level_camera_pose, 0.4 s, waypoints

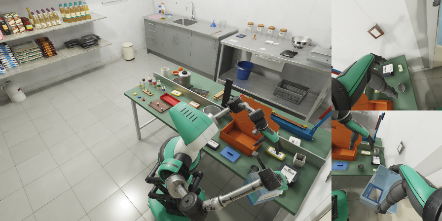R 430 827 480, -8 96 28, 96 0 28, 96, tips 17 -20 118, 21 113 121, 4 110 124, -12 113 117, -29 109 99. L 539 882 716, 0 100 0, -88 0 47, 96, tips 15 12 123, 21 -106 124, 4 -106 125, -13 -107 122, -28 -104 102. Base. Camera 2076, -2 63 77, 100 3 0
R607707370492596528596500528096t500500500i500500500m500500500r500500500l500500500 L635721429500600500412500547096t500500500i500500500m500500500r500500500l500500500 B500500500

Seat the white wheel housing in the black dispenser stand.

Rt493511503i501489504m500492501r500501500l502493504 B498520432
